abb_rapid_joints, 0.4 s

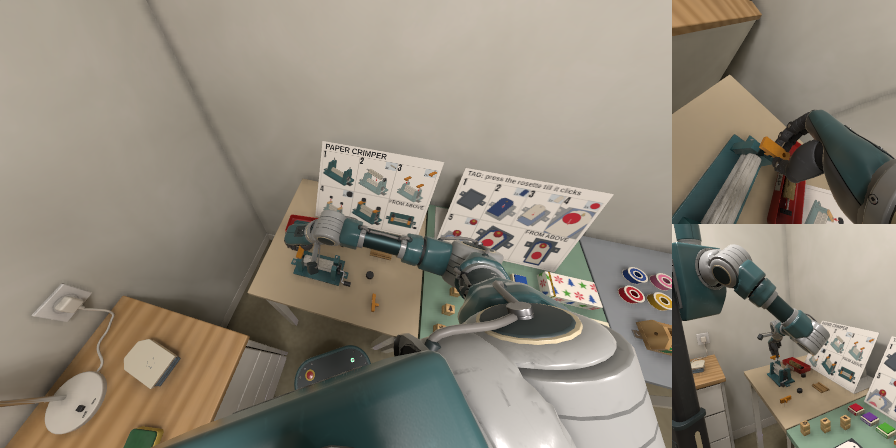R joints 29 36 -60 105 34 -51 -2, 472 -11 118, 16 -7 -98, 52 85 2, 13, tips 15 32 124, 24 60 126, 7 60 125, -10 42 56, -22 41 51. Torso joints 871. Base. Head -17 57. Camera 120 -24 779, 52 -15 -84, -29 -96 0
MoveAbsJ [29.1,35.7,-59.8,105.3,34.0,-51.5,-2.5], vmax, fine, tool0;
g_MoveTo 12.8;
Set_thumb [15.3,32.0,124.2];
Set_index [24.1,59.6,125.7];
Set_middle [6.8,60.1,125.1];
Set_ring [-10.0,42.3,56.3];
Set_little [-21.6,41.5,51.3];
Set_torso [871.2];
Set_base [0.0,0.0,0.0];
Set_head [-16.8,57.3];

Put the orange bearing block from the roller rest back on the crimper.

MoveAbsJ [27.9,34.9,-59.4,104.3,32.2,-50.6,-1.2], vmax, fine, tool0;
g_MoveTo 0.0;
Set_thumb [18.3,49.0,118.2];
Set_index [22.1,49.6,121.7];
Set_middle [6.1,51.4,121.3];
Set_ring [-9.9,43.3,55.3];
Set_little [-21.0,40.6,52.1];
Set_base [0.1,0.0,0.0];
